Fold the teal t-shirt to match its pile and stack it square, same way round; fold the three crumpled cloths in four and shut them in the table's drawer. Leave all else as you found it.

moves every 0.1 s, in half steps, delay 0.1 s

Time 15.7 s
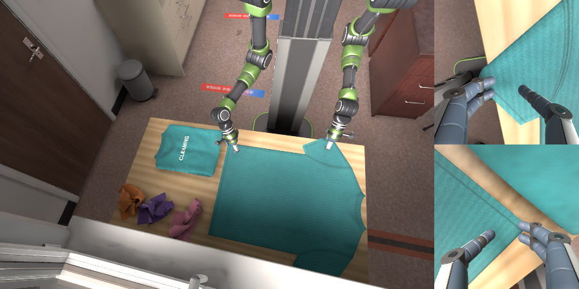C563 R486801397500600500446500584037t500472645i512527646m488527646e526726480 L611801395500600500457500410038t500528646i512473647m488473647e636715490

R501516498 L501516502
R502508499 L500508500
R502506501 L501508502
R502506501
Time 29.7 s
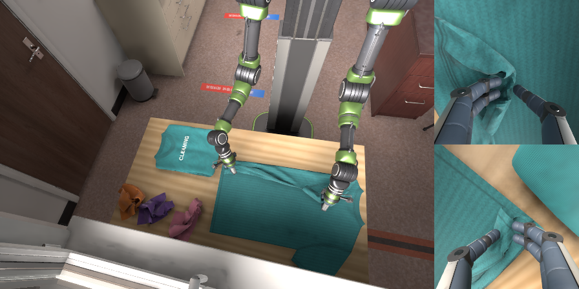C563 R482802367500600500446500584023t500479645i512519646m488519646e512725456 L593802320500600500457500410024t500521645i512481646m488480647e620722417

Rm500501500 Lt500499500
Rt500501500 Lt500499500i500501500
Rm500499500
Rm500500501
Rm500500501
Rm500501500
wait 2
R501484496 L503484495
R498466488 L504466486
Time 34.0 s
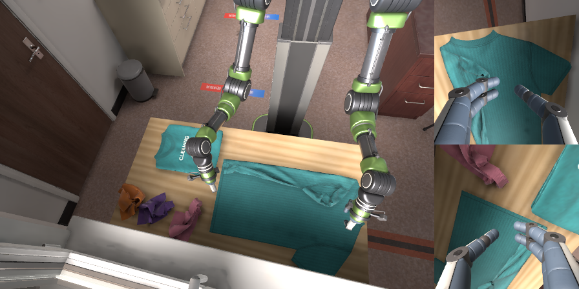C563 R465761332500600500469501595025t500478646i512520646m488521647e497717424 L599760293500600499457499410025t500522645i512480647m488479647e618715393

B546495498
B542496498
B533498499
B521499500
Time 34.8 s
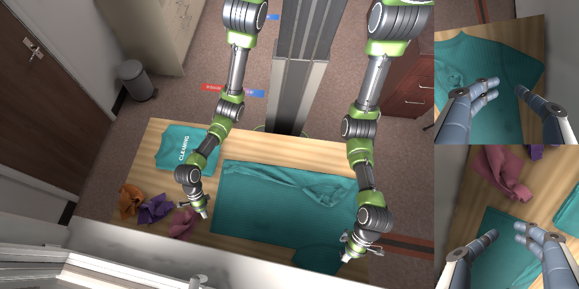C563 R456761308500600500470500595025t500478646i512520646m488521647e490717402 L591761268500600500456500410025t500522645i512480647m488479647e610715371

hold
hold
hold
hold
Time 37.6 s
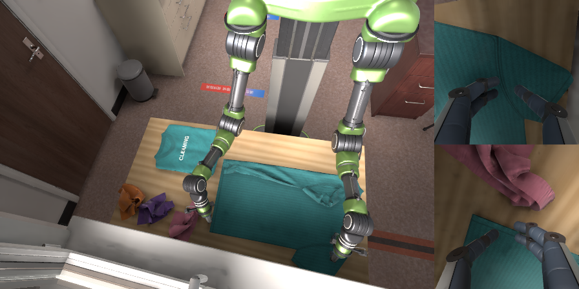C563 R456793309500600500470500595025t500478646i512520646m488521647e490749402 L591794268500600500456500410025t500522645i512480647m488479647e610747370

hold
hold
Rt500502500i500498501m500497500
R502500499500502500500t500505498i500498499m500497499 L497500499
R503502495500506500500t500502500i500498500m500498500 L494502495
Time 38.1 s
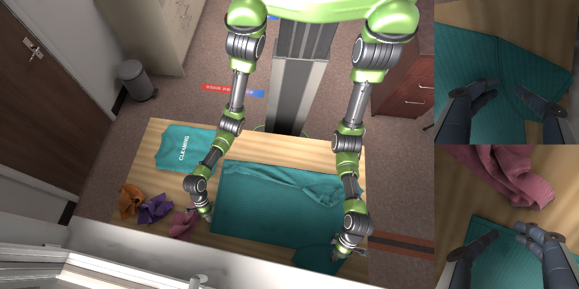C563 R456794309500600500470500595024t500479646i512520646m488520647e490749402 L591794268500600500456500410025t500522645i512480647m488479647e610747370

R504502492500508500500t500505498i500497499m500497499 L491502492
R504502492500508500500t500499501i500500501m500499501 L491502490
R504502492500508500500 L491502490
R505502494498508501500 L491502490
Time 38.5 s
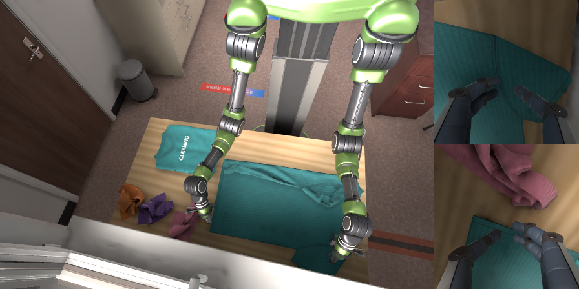C563 R457794307501600500473500596017t500483644i512518646m488517646e490749401 L590794267500600500456500410025t500522645i512480647m488479647e610747369

R505502494498508501500 L491502490
R505502494500508500500 L491502490
R504502492500508500500 L493502490500498500500
R504502492500508500500 L493502492
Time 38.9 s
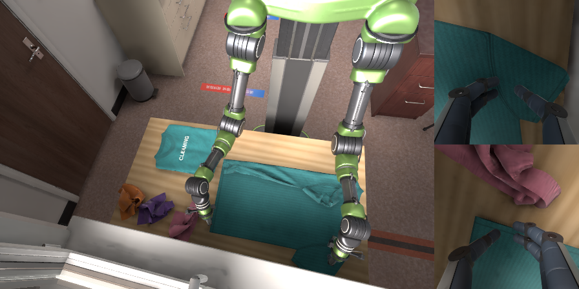C563 R457795306500600500478500597020t500481646i512519647m488518647e491749401 L588795265500600500456500410025t500522645i512480647m488479647e609745367

R504502492500508500500 L493504492
R505502494500508500500 L491502490
R504502492500508500500 L491502490
R505502494500508500500 L491502490
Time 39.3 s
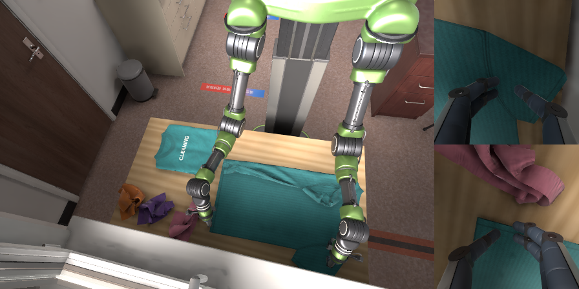C563 R458795305500600500482500598020t500481646i512519647m488518647e491749400 L587795263501600500457500410025t500522645i512480647m488479647e608744365

R504502492500508500500 L491502492
R505502494500508500500 L491502492
R504502492498508501500 L491502490
R505502494498508501500 L491502490
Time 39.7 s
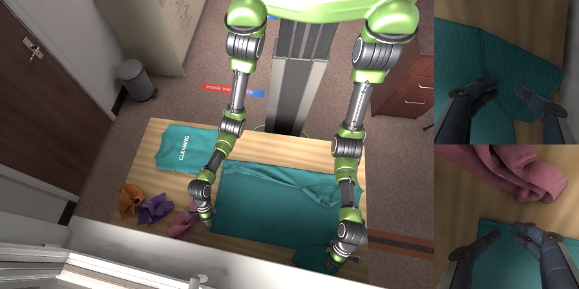C563 R458796303501600500487500599020t500481646i512519647m488518647e491749399 L585796262501600500457500410025t500522645i512480647m488479647e607743363

R505504494500508500500 L491502490
R505504494500508500500 L491502490
R504502492500508500500 L491502490
R504502492500508500500 L493502490
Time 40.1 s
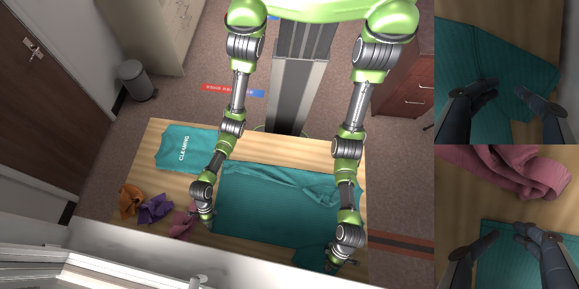C563 R459797302501600500491500600020t500481646i512519647m488518647e491748399 L583797260500600500457500410025t500522645i512480647m488479647e607741361

R504502492501508502500 L493502492
R504502492501508502500 L493502492500498500500
R504502492500508500500 L491502492
R505500494500510500500 L491502490
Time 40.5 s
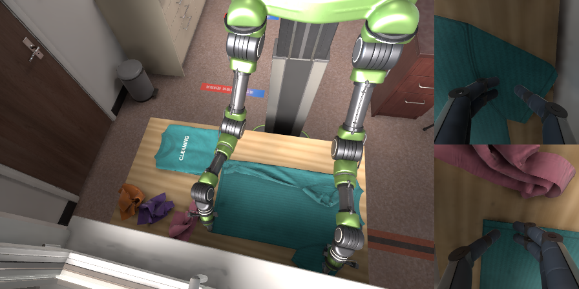C563 R459797300500600500496500600020t500481646i512519647m488518647e492748398 L582797258500600500457500410025t500522645i512480647m488479647e606740359

R503502495500510500500 L491500490
R505502494498508501500 L491502490
R504502492498508501500 L491502492
R504502492498508501500 L491502492
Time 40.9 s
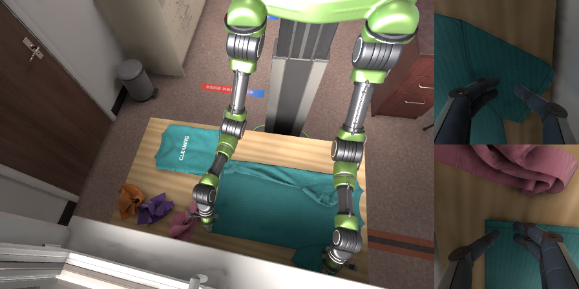C563 R460798299500600500501500600020t500481646i512519647m488518647e492748397 L580798256501600500458500409025t500522645i512480647m488479647e605738357

R504502492500508500500 L491500490
R504502492500508500500 L491502490
R504502492500508500500 L491502490
R505502494500508500500 L493502492
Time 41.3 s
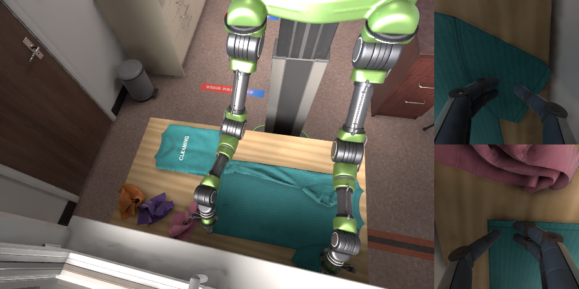C563 R460798297500600500506500600020t500481646i512519647m488518647e492747396 L579799254501600500458500409025t500522645i512480647m488479647e604736355

R505502494500508500500 L493500492
R505502494500508500500 L493502492
R505502494500508500500 L491502490501498502500
R504502492500508500500 L491502490
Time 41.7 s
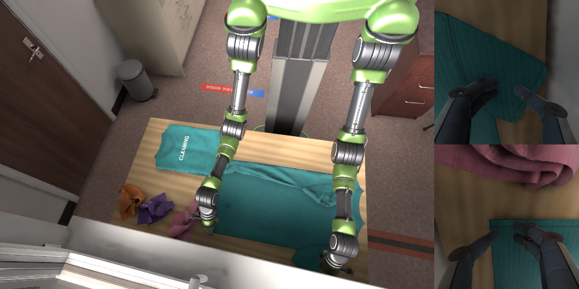C563 R461799296500600500510500599020t500481646i512519647m488518647e493747395 L577799252501600500458500409025t500522645i512480647m488479647e603734353

R504502492500508500500 L491500490
R504502492500508500500 L491502492
R505500494500508500500 L493500492
R503500497 L494500495
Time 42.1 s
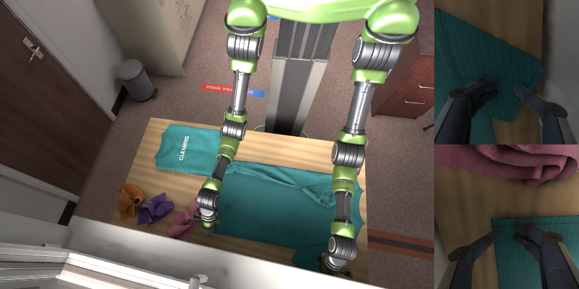C563 R461800295500600500515500599020t500481646i512519647m488518647e493746394 L575800250500600501459500409025t500522645i512480647m488479647e602731350

L497500499
hold
R501498502
hold
hold
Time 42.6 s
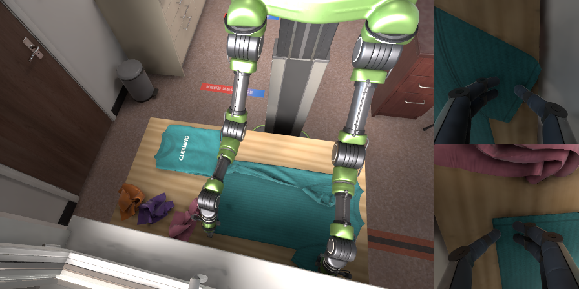C563 R462800294500600500517500598020t500481646i512519647m488518647e493746393 L575800249500600500459500409025t500522645i512480647m488479647e601730349

R501504502 L501504502
R501520502500502500500 L503518501497500499500
R501530502 L503528501
R501528502 L503526501
R501518502 L501518502
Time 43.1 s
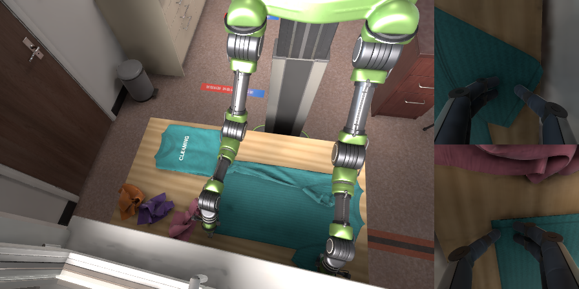C563 R462803294500600500518500598020t500481646i512519647m488518647e493746393 L575803249500600500459500409025t500522645i512480647m488479647e601730348

R500510500 L501510502
R501508502i500499500 L501508504
L501508504
Rm500501500
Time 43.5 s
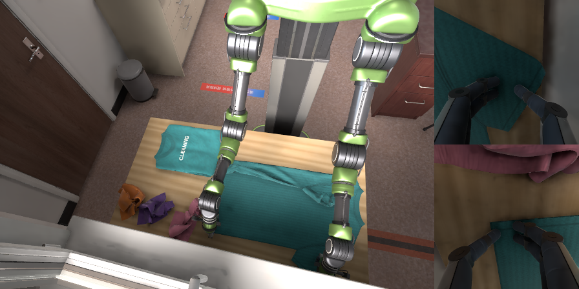C563 R462805294500600500518500598020t500481646i512518647m488518647e493746393 L575805249500600499459499409025t500521645i512480646m488479646e601729348

hold
Rm500501500 Li500499500
R501506502
Rm500501500
Lm500501501
Lt500501501
hold
Rt500503500i500497500m500498500 Lt500498501i500501501m500503501
Rt500505500i500495500m500496500 L501506504t500495500i500504500m500505500
Rt500505500 Lt500494500m500506500
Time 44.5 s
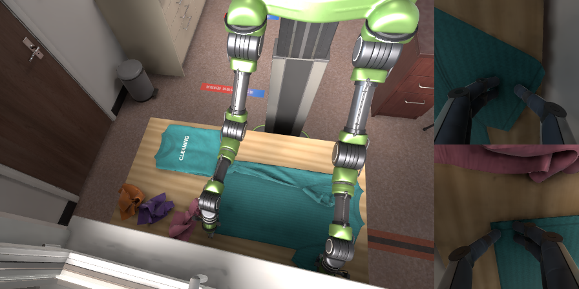C563 R462805294500600500518500598018t500482646i512517646m488517646e493746393 L575805249500600499459499409024t500521646i512480647m488480647e601728347

Rt500505500i500495500m500496500 Lt500494500i500505500m500506500
Rt500505500i500496500m500496500 Lt500494500i500505500m500505500
Rt500505500i500496500m500496500 Lt500494500m500506500
Rt500505500i500496500m500496500 Lt500494500i500505500m500506500
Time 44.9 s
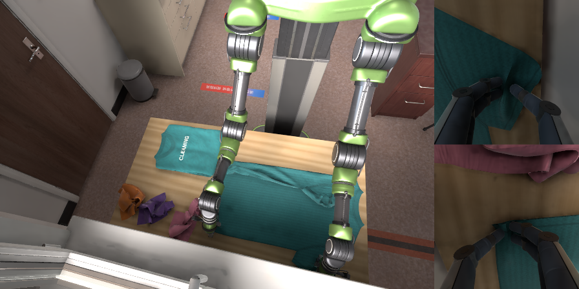C563 R462805294500600500518500598007t500488646i512512646m488513646e493746393 L575805249500600499459499409011t500513646i512485647m488486647e601728347

Rt500505500i500496500m500496500 Lt500494500i500505500m500505500
Rt500505500i500496500m500496500 Lt500494500i500505500m500506500
Rt500505500i500496500m500496500 Lt500494500i500505500m500506500
Rt500506500i500495500m500495500 Lt500494500i500505500m500506500
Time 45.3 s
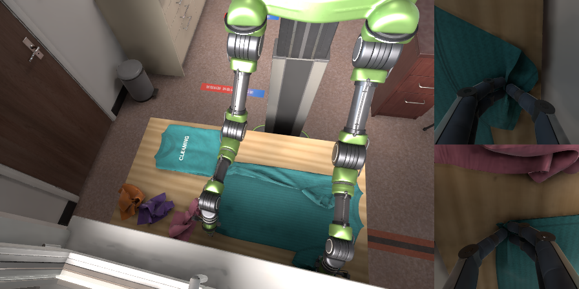C563 R462805294500600500518500598000t500493646i512509647m488510647e493746393 L575805249500600499459499409000t500507646i512490647m488491647e601728347

R501508504t500501499i500495500m500494500 L502506506t500499499i500506500m500502499
Ri500494500m500496500 Li500507500
R501508504t500507497i500496498m500495498 Li500508499
Rt500520491i500488494m500487494 Lt500494498i500504498m500504499
R501506502t500530483i500480489m500479489 Lt500482491i500512493m500513494
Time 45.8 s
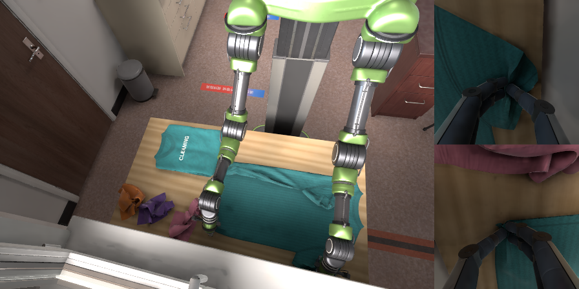C563 R462805294500600500518500598000t500492646i512507647m488508648e493746393 L575804249500600499459499409000t500508646i512494648m488491647e601729348

Rt500533478i500476486m500475486 Lt500472483i500520488m500521489
Lt500469479i500525485m500525486
Ri500477487 Lm500524487
R501506504t500530479 Li500524486
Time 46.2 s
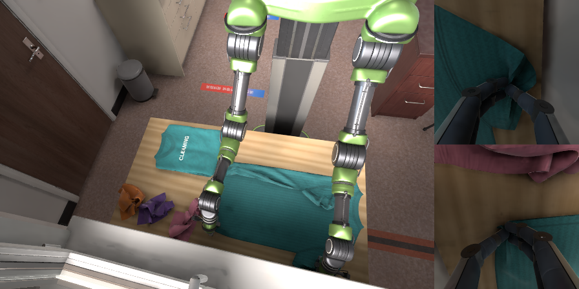C563 R462805294500600500518500598000t500496645i512506646m488508647e493746393 L575805249500600499459499409000t500505645i512495646m488493646e601729348

L501506504
hold
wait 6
R501500504 L500500508
R502494506 L502490512
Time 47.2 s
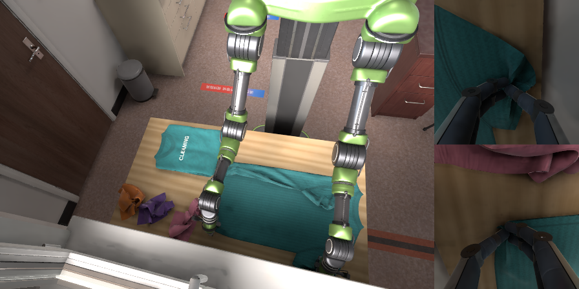C563 R462805294500600500518500598000t500496645i512506646m488508647e493746393 L575805249500600499459499409000t500505645i512495646m488493646e601728347

R502482508501500502500 L503476518503498501500
R504472511 L505462522
R503466516 L506454527
R503468518 L508456533
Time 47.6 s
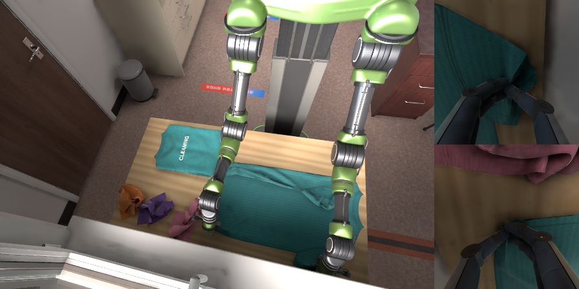C563 R462803294500600500518500598000t500496645i512506646m488508647e493746394 L575802251500600500459500409000t500505645i512495646m488493646e602732351

R504472520 L507458537
R504476520500498500500 L507460536
R504478520 L507460536
R503478518 L509460535
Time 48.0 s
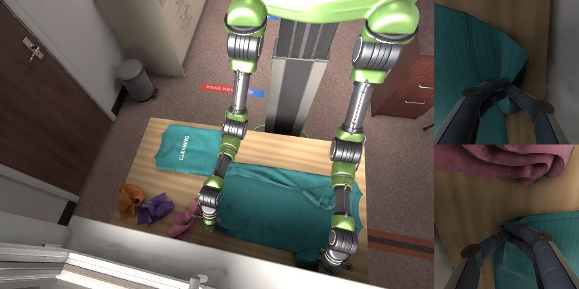C563 R462798297499600500518500598000t500496645i512505646m488508647e494748396 L576795256500600500459500409000t500505645i512495646m488493646e603738357

R505480515 L508466531
R504484513 L505472524
R503490510 L505484515
hold
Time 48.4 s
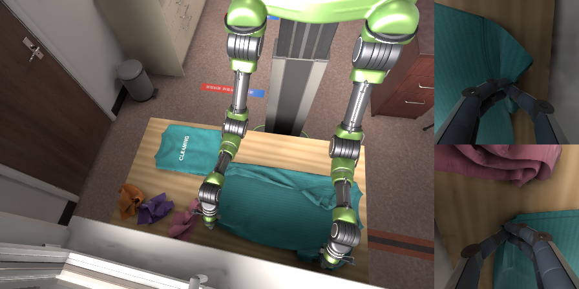C563 R463795300499600500517500598000t500496645i512505646m488508647e495749399 L577789261500600500460500409000t500505645i512495646m488493646e604741361

hold
hold
hold
hold
R502496506 L500490508
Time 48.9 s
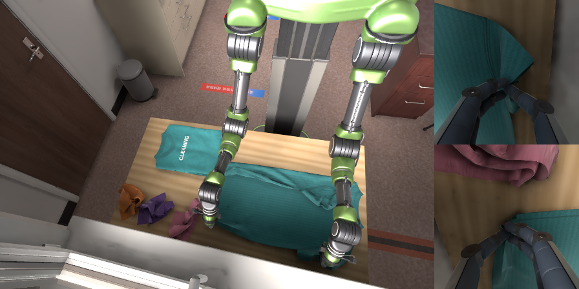C563 R463795300499600500517500598000t500496645i512505646m488508647e495749399 L578788262500600500459500409000t500505645i512495646m488493646e604742362

R502494508 L503482516
R502490514 L506470527500502500500
R503486518 L509460537
R505484522499500498500 L509456543
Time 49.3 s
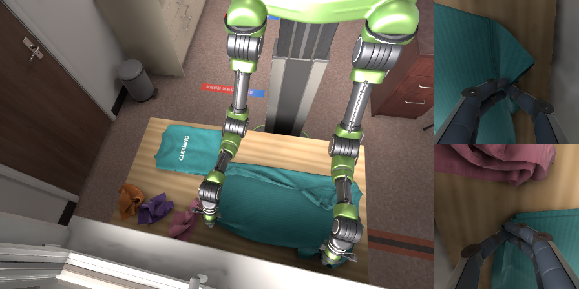C563 R463794301499600500517500598000t500496645i512505646m488508647e495749400 L578785264500600500459500409000t500505645i512495646m488493646e605743363

R505482524 L510454545
R506482525 L510458547
R506482525 L511458549
R506484525 L512464551
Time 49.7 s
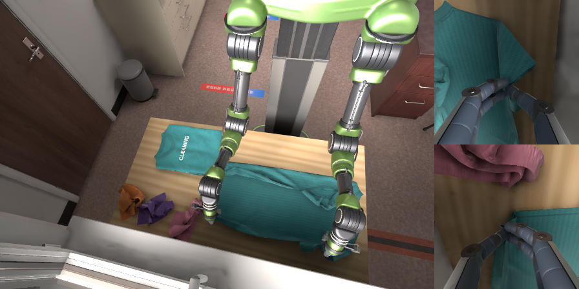C563 R464791305500600500517500598000t500496645i512505646m488508647e496751402 L580778271500600500459500409000t500505645i512495646m488493646e606746368

R506486527 L512466553
R507486529 L513472557
R507488529500498500500 L514476558
R508492531 L513482561
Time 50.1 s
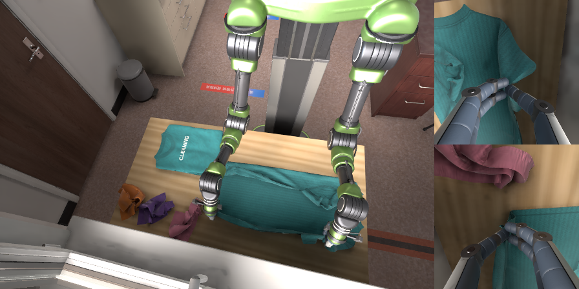C563 R465789309500600500517500598000t500496645i512505646m488508647e497752406 L582773280500600500459500409000t500505645i512495646m488493646e607749374

R507494529 L513486561
R508498531 L513492563
R508502531 L515500562
R508504531 L515510562
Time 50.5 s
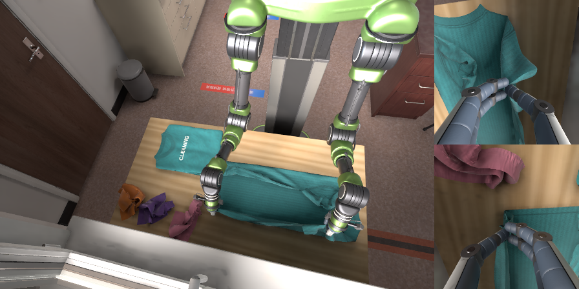C563 R466788314500600500516500599000t500496645i512505646m488508647e498754410 L584771290500600500459500409000t500505645i512495646m488493646e609752381

R508508531 L514516558
R507510529 L512522559
R507514529500498500500 L512526557
R506516527 L511530555
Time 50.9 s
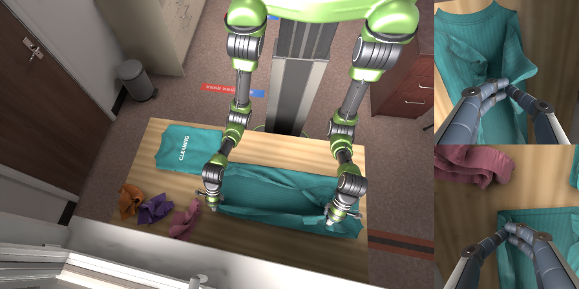C563 R467790319500600500516500599000t500496645i512505646m488508647e500755414 L586774300500600500459500409000t500505645i512495646m488493646e611755390

R506516527 L512532553
R506518525 L512536551
R506518525 L512538551
R505520524 L511540549
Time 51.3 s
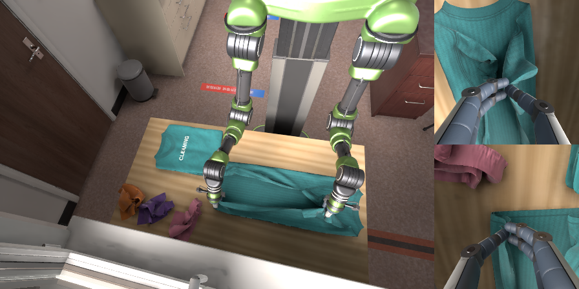C563 R468793323500600500516500599000t500496645i512505646m488508647e501757419 L588779308500600500459500409000t500505645i512495646m488493646e613758400

R505520524 L510540547
R505520524 L510542545
R505522524 L510544545
R505522522 L510544545
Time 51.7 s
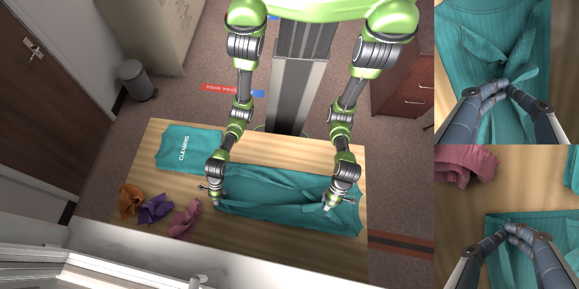C563 R469796327500600500516500599000t500496645i512505646m488508647e502757423 L589786316500600500459500409000t500505645i512495646m488493646e615759410

R505522522 L510544545
R505522522500498500500 L509544543
R505522522 L509544541
R505518517 L509538535
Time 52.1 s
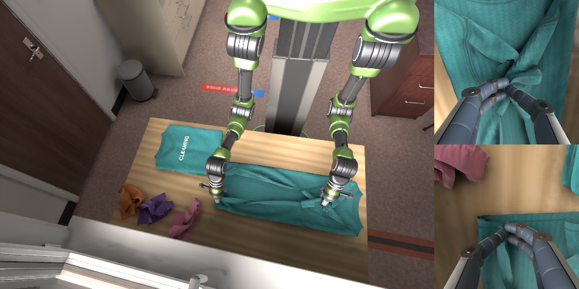C563 R470800330500600500515500599000t500496645i512505646m488508647e504758426 L591794323500600500459500409000t500505645i512495646m488493646e618759419

R505514515 L507530529
R503508510 L506518519
hold
hold
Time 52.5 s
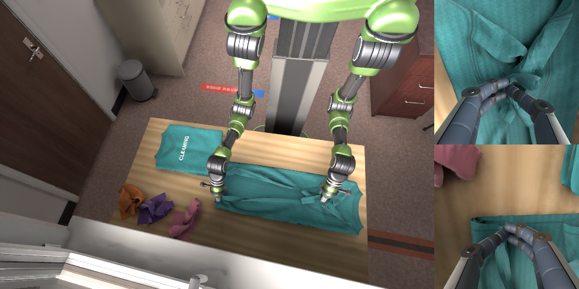C563 R470802332500600500515500599000t500496645i512505646m488508647e505758429 L592799327500600500459500409000t500505645i512495646m488493646e619758426

L501500502
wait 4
Rt500526482i500481489m500479488 Lt500474483i500520489m500520489
Rt500510492i500493495m500491494 Lt500490493i500507495m500508495
Rt500491499i500508500m500506499 Lt500508499i500492499m500493499
Rt500484501i500514501m500511500 Lt500515501i500486501m500488501
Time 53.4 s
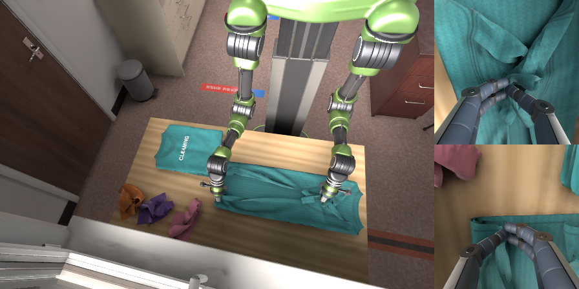C563 R470803332500600500515500599000t500496644i512506645m488508646e505758429 L592799327500600500459500409000t500506644i512495646m488493645e619758426

Rt500482502i500515502m500513501 Lt500516502i500485502m500486502
Rt500489501i500509501m500508501 Li500490501m500491501
Rt500497500i500503500 Lt500503500i500497500m500497500
hold
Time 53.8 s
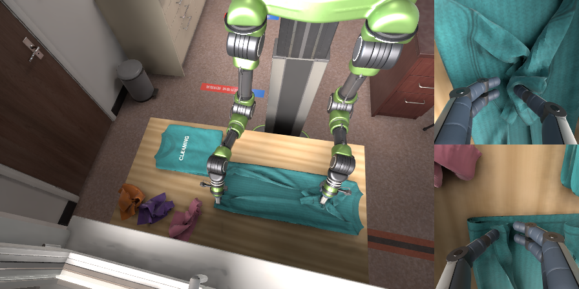C563 R470803332500600500515500599023t500479645i512520646m488519646e505758429 L592799327500600500459500409023t500521645i512480647m488481647e619758426

Lt500499500
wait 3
R501480504500498500500 L503484503500502500500
R505460503500496500500 L508466504500504500500
R515438500501490502500 L521446506500510500500
R529426493501484502500 L538438509500514500500
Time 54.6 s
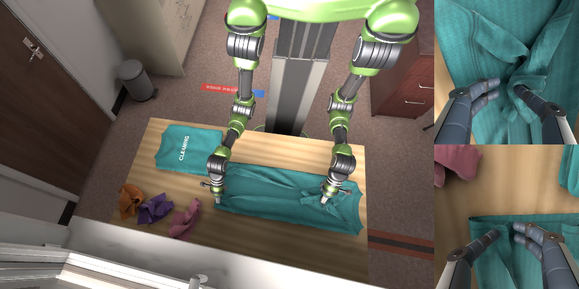C563 R470800332500600500514500599022t500480645i512519646m488519646e505758429 L592797328500600500458500409022t500520645i512481646m488481646e619758426

R542426487500474500500 L552438513498524501500
R551430482500466500500 L563442514500530500500
R559434480500460500500 L572446515500536500500
R566434477500458500500 L578446515500538500500
